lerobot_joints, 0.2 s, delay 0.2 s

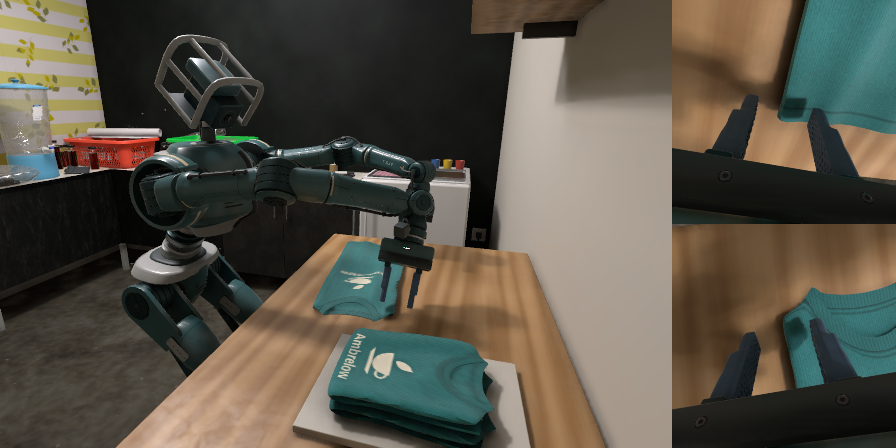R joints 102 9 -124 44 -80 96 -66, 603 -236 833, -9 -48 -87, -99 -6 14, 47. L joints 101 16 -111 52 -65 89 -55, 582 147 834, -14 -1 -99, -99 -5 14, 47. Torso joints 245. Base. Camera 691 -994 1223, -27 92 -29, 96 28 0
{"right_j1.pos": 101.7, "right_j2.pos": 8.8, "right_j3.pos": -124.3, "right_j4.pos": 44.1, "right_j5.pos": -80.4, "right_j6.pos": 96.0, "right_j7.pos": -65.8, "right_grip.pos": 42, "left_j1.pos": 101.1, "left_j2.pos": 15.6, "left_j3.pos": -111.2, "left_j4.pos": 51.5, "left_j5.pos": -65.4, "left_j6.pos": 89.2, "left_j7.pos": -54.7, "left_grip.pos": 42, "t1.pos": 244.5, "forward.pos": 0.0, "left.pos": 0.0, "turn_left.pos": 0.0}

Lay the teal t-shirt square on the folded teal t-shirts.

{"right_j1.pos": 103.8, "right_j2.pos": 10.2, "right_j3.pos": -124.1, "right_j4.pos": 47.2, "right_j5.pos": -81.4, "right_j6.pos": 94.1, "right_j7.pos": -63.3, "right_grip.pos": 42, "left_j1.pos": 103.1, "left_j2.pos": 16.8, "left_j3.pos": -111.1, "left_j4.pos": 54.7, "left_j5.pos": -67.0, "left_j6.pos": 86.9, "left_j7.pos": -52.9, "left_grip.pos": 42, "t1.pos": 244.6, "forward.pos": 0.0, "left.pos": -0.2, "turn_left.pos": 0.0}
